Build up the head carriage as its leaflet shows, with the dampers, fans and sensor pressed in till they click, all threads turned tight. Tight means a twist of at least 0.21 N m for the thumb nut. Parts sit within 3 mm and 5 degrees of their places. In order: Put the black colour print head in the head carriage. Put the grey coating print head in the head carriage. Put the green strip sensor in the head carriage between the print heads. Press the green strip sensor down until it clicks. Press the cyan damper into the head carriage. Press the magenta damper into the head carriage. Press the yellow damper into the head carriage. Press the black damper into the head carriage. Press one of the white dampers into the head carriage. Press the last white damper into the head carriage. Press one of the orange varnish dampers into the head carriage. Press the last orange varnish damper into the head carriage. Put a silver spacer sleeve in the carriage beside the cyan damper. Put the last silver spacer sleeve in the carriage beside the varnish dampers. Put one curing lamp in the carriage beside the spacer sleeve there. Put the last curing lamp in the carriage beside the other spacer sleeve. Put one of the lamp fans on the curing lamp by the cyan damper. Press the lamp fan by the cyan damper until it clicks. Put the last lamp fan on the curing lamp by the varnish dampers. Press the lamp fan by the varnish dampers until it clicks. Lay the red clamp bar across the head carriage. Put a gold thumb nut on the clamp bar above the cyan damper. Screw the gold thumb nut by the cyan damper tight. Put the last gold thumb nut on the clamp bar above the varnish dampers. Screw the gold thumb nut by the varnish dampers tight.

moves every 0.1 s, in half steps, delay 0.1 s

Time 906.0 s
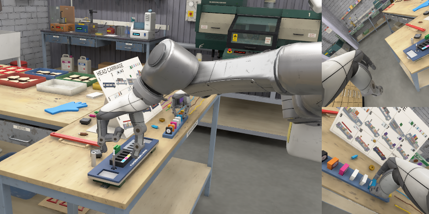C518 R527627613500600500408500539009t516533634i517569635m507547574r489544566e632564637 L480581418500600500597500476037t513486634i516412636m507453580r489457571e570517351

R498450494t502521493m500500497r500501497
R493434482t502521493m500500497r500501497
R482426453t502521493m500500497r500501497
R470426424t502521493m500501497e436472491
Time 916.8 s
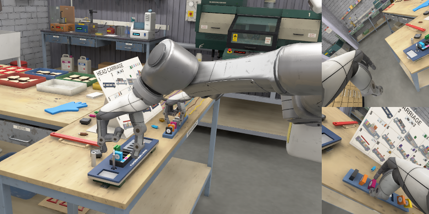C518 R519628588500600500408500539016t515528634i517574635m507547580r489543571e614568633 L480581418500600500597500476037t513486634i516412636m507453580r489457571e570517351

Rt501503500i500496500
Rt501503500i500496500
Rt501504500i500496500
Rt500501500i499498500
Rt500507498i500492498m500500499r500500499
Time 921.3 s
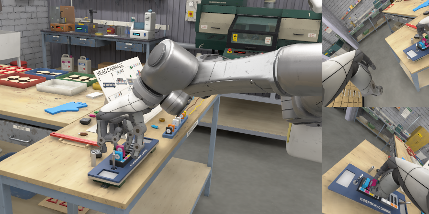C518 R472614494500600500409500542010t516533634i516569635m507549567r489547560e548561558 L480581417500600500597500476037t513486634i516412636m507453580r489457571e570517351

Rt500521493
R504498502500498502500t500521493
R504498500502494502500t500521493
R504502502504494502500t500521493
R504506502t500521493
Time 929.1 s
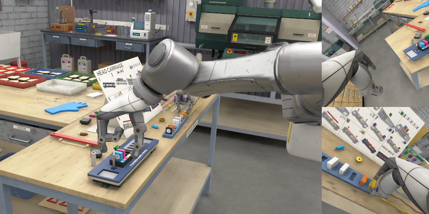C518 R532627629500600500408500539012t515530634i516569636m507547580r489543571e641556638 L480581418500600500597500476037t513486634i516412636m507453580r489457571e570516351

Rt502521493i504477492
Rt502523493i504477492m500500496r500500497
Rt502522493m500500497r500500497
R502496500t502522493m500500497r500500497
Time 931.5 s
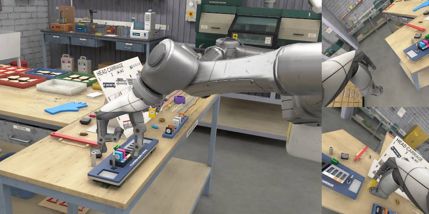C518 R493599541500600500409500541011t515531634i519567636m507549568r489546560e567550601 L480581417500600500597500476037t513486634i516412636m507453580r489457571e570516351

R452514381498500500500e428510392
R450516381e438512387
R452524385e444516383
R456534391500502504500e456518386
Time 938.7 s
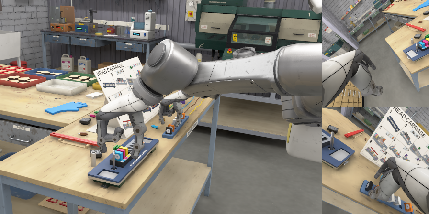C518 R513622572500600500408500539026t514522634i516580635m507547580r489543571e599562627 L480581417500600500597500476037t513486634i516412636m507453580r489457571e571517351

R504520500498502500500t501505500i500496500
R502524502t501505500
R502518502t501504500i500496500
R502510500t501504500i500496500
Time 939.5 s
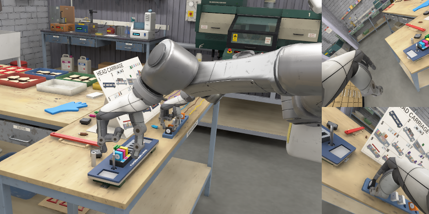C518 R513627572500600500408500540012t515531634i516572635m507547580r489543571e599566627 L480581417500600500597500476037t513486634i516412636m507453580r489457571e571517351

Rt500500499i500499500
Rt500508498i501492498m500500499r500500499
R504500500t501516495i502484495m500500496r500500497
Rt502522493i504478493
Rt502521493m500500497r500500497
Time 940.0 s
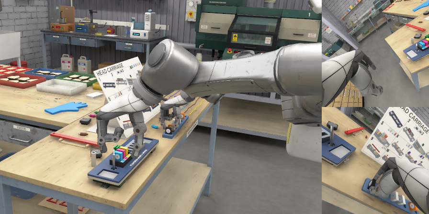C518 R514627572500600500408500540010t516533634i516570635m507548578r489543569e599566627 L480581417500600500597500476037t513486634i516412636m507453580r489457571e571517351

R502496502t502522493m500500497r500500497
R502486502t502521493m500500497r500500497
R502472498t502521493m500500497r500500497
R505462484t502521493i502479492m500500497r500501497
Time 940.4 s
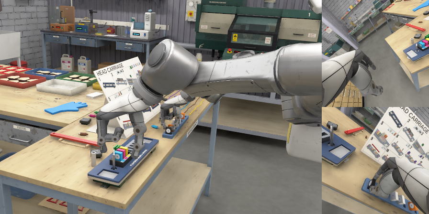C518 R513626572500600500408500540009t516533634i518570635m507548574r489543566e599565627 L480581418500600500597500476037t513486634i516412636m507453580r489457571e571517351

R506458466t502521493m500500497r500501497
R508460430t502521493m500500497r500501497e451482473
R509464402t502521493m500500497e428484456
R506472384t502521493m500501497r500501498
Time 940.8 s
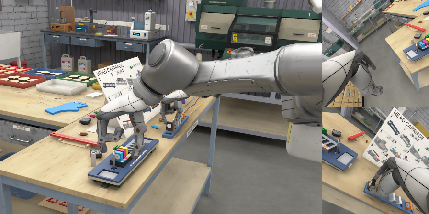C518 R514618565500600499408500540009t516533634i517569635m507548571r489545562e594561625 L480581418500600500597500476037t513486634i516412636m507453580r489457571e571517351

R500476378t502521493
R486478379500502498500t502521493r500502499
R472480382t503521493e407494405
R454484389t503521493e415490401
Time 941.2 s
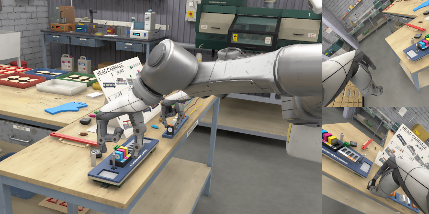C518 R512613537501600500409501540010t516533634i517569635m507549568r489546560e571561605 L480581417500600500597500476037t513486634i516412636m507453580r489457571e570517351

R437486399t503521493e427492402
R421490412t503521493e437496403
R408490421500502502500t503521493e447492405
R403496435t503521493e455492407
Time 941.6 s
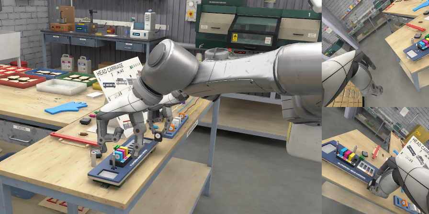C518 R500611518502600500409501541009t516533634i517569635m507549568r489547560e559559590 L480581417500600500597500476037t513486634i516412636m507453580r489457571e570516351

R407500445t503521493
R422504460t503521493
R441506473t503521493
R467512488t503521493
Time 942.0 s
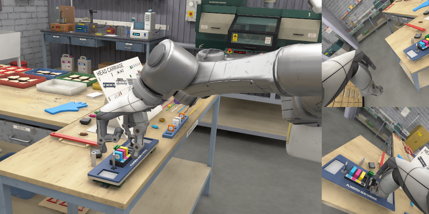C518 R479611505502600501409501542009t516533634i517569635m507549568r489547560e550558569 L480581417500600500597500476037t513486634i516412636m507453580r489457571e570517351

R484514497
R496510502
hold
hold
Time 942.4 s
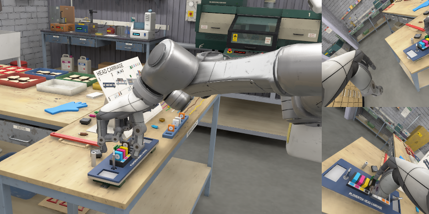C518 R476614503501600500409501541009t516533634i517569635m507549568r489547560e550560567 L480581418500600500597500476037t513486634i516412636m507453580r489457571e570517351

hold
R504500502500500502500
R506500504500500504500
R506502504
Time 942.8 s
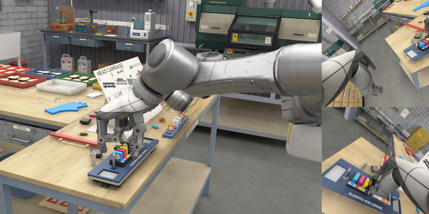C518 R476614504499600500409499542009t516533634i517569635m507549568r489547560e550560568 L480581417500600500597500476037t513486634i516412636m507453580r489457571e570517351

R504506502
R502508500
R502510500
R502508502
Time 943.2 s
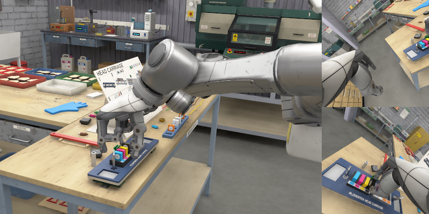C518 R476616504499600500409499541009t516533634i517569635m507549568r489547560e550562568 L480581417500600500597500476037t513486634i516412636m507453580r489457571e570517351

R504508502
R504506500
hold
hold
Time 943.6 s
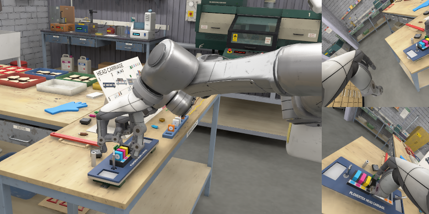C518 R476618504499600500409499541009t516533634i517569635m507549568r489547560e551563568 L480581417500600500597500476037t513486634i516412636m507453580r489457571e570517351

hold
R504506502t505533486i505468486m500500501
R506512502t507544477i508458477
R508518500t507545476i508457476
R508524500500502500500t507545476i509456475
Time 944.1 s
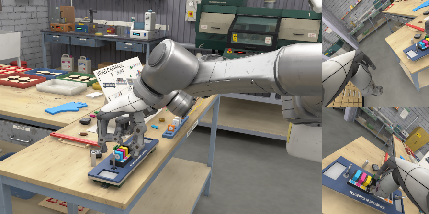C518 R476618504498600500409498541008t516536633i517570635m507549568r489547560e551563568 L480580417500600500597500476037t513486634i516412636m507453580r489457571e570517351

R506530500t507542478m500500499e500512494
R506534502t505541477
R504534502t505541478
Rt505540478
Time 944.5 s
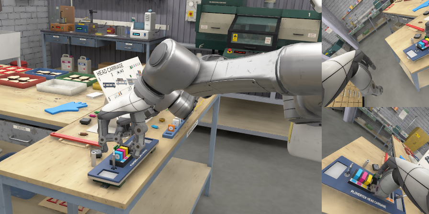C518 R477619503497600500409497542006t517539632i516574634m507549568r489547560e551564568 L481580417500600500597500476037t513486634i516412636m507453580r489457571e570516351

Rt505539479
Rt505539479
R502528504t504531486i507462485
R502512504t501511496i502486497
R500496504t500499500i500501500
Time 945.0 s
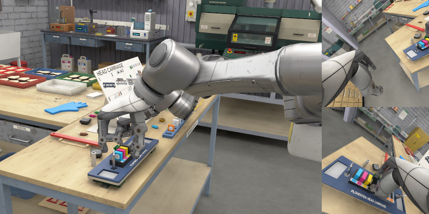C518 R477619503497600500409497542007t517538632i516573634m507549568r489547560e551563568 L480581417500600500597500476037t513486634i516412636m507453580r489457571e570517351

R500494504
R504494504i500502500
R506480502t500502499i500502500
R506464506t500500499i500503500
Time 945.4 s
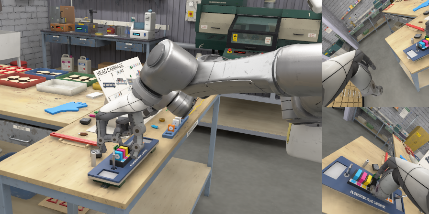C518 R477617504499600500409499542011t516535632i516576634m507549568r489547560e551562568 L480581417500600500597500476037t513486634i516412636m507453580r489457571e570517351

R515448527t499492500i500508500m500499504r500499503
R527444552t498487502i500507501m500499506r500499506e515462555
R542454584500498500500t498488502i500504501m500499506
R552470607i500500501m499500507r500499506
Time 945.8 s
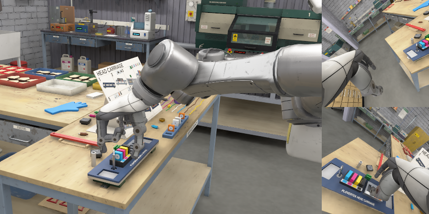C518 R481607514498600500409498542024t514525633i516583635m507547573r489546565e554556580 L480581417500600500597500476037t513486634i516412636m507453580r489457571e570517351

R558488619t499497501i500498500m499500506r500498505
R560498621i500498500m500500505r500498504e566500608
R560506621500498498500t500499500i500498500m500500503r500499503e575500604
R560512621500498496500e581502598
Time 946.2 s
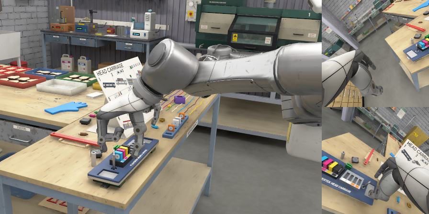C518 R493606538498600500409498541026t514522634i516581635m507547579r489544571e568556603 L480580418500600500597500476037t513486634i516412636m507453580r489457571e570516351

R560518621e585504591
R560518621e596502587
R558518619500498498500e598502577
R558522617e602502570
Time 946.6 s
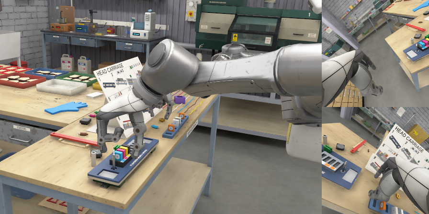C518 R504609560499600500408499540026t514522634i516581635m507547580r489544571e583557617 L480580418500600500597500476037t513486634i516412636m507453580r489457571e571517351

R558528615e607506562
R558530615e609504554
R554534607500498500500e598502541
R547536595
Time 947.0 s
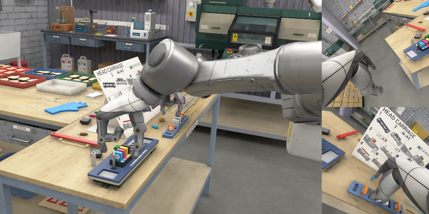C518 R517616587499600500408499539026t514521634i516581635m507547580r489544571e611557633 L480581418500600500597500476037t513486634i516412636m507453580r489457571e570516351

R533534566
R520530539
R509520515
hold
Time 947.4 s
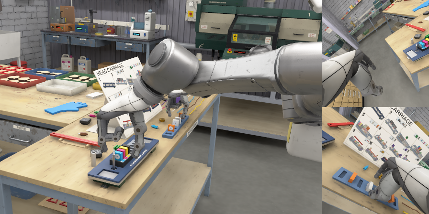C518 R522623596500600500408500538026t514521634i516581635m507547580r489544571e620559635 L480581418500600500597500476037t513486634i516412636m507453580r489457571e570517351

hold
hold
hold
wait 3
R502510498t500503500i500496500
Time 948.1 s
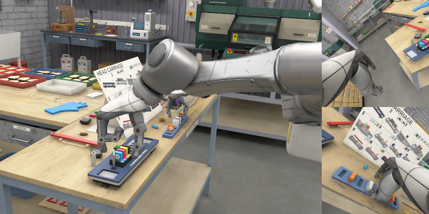C518 R522623596500600500408500539026t514521634i516581635m507547580r489544571e620559635 L480581418500600500597500476037t513486634i516412636m507453580r489457571e570517351

R502520498500502500500t501504500i500495500
R502524500i500495500
R502520502t501503500i500495500
R502510500t500503501i500495500
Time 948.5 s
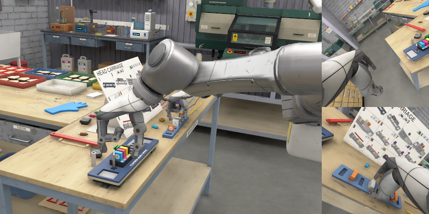C518 R521627596500600500408500539020t514525634i516576636m507547580r489544571e620562635 L480581418500600500597500476037t513486634i516412636m507453580r489457571e570517351

Ri500495500
Rt501503500i500495500
Rt501506500i500494500
Ri500494500
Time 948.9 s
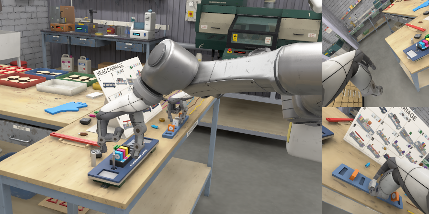C518 R521628596500600500408500539013t515529634i516570636m507547580r489544571e620563635 L480581418500600500597500476037t513486634i516412636m507453580r489457571e570517351

Rt500502500i500499500
Rt500507498i501491497m500500499r500500499
Rt501516495i503483494m500500496r500500497
Rt502523492i504477491
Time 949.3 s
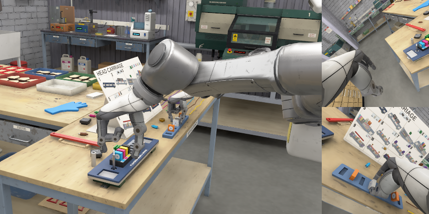C518 R521628596500600500408500539011t515530634i517568635m507547579r489544570e620563635 L480581418500600500597500476037t513486634i516412636m507453580r489457571e570517351

Rt502523492r500500497
Rt502523493i503477492m500500497r500500497
Rt502522493m500500497r500500497
R502496500t502522493m500500497r500500497
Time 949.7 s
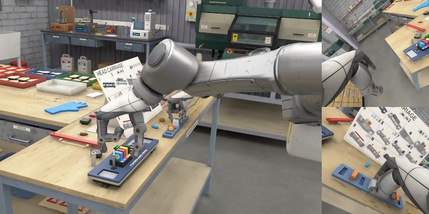C518 R521628596500600500408500539010t515531634i516567635m507548574r489544566e620563635 L480581418500600500597500476037t513486634i516412636m507453580r489457571e570517351

R502486500t502523493m500500497r500501497
R502472498t502523492m500500497r500501497
R497458486t502523492m500500497r500501497
R488450469t502523492m500500497r500501497e466472492
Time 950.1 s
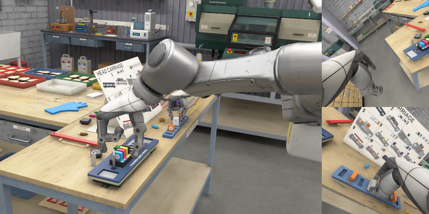C518 R521623595499600500408500539010t515531634i516567636m507548571r489545563e619560635 L480581418500600500597500476037t513486634i516412636m507453580r489457571e570517351

R471446440500500498500t502523492m500501497e439474483
R459446414t502522493i504477491r500501498e412484469
R451450397t502522493r500501499e398490459
R448454393t501522493e394486450
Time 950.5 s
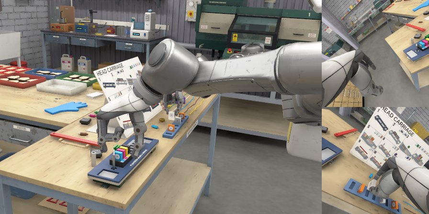C518 R513612579500600500408500539010t515531634i516567636m507549568r489546560e603556630 L480581418500600500597500476037t513486634i516412636m507453580r489457571e570516351

R448460393500502500500t502522493e393488440
R450462391t502523493e395488432
R448464389t502523493e404490427
R448472389500500502500t502523493e404490419
